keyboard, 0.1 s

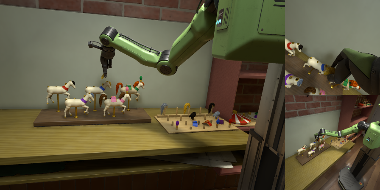R -184 165 1043, 2 99 10, -23 -9 97, 12, tips 15 28 124, 15 64 125, 7 45 63, -10 43 56. Base. Camera 412, 2 25 97, 100 -7 0

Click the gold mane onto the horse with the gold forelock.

> x12
